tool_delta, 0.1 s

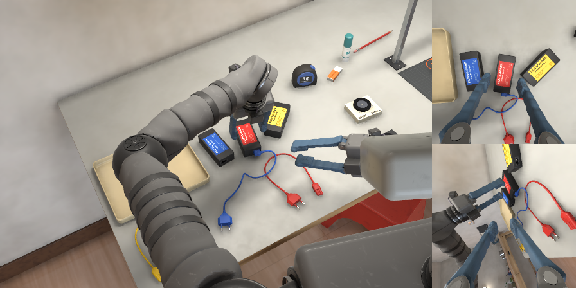R 137 886 677, -89 31 34, 26 95 -19, 30. L 18 939 808, -7 97 25, 97 0 26, 64. Camera 1010, -6 78 63, 100 7 0

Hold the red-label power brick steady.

R500500500 L495501520500500499500
